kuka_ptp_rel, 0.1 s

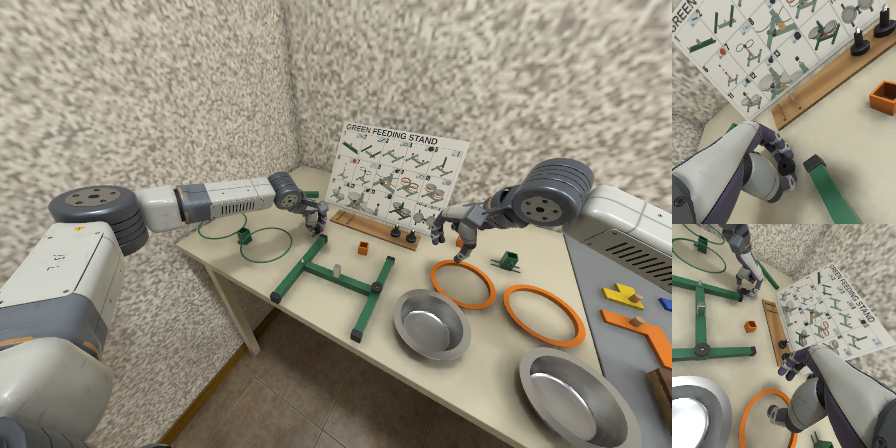R joints 84 48 -72 112 72 -73 30, 549 -130 993, 1 -3 -100, 83 56 -1, 45, tips 15 17 124, 24 77 125, 6 77 125, -10 40 66, -22 39 60. L joints 89 44 -101 84 71 -46 33, 678 224 866, 0 0 -100, -96 27 0, 19, tips 15 -28 124, 24 -62 125, 6 -63 125, -10 -40 60, -21 -40 55. Torso joints 630. Base. Head 14 39. Camera 133 21 1353, 76 19 -62, 24 -97 0

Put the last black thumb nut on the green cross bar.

R: GRIP(45.7)
L: PTP_REL {A1 0.72, A2 0.17, A3 0.46, A4 0.25, A5 0.66, A6 -0.97, A7 -0.42}
L: GRIP(4.3)
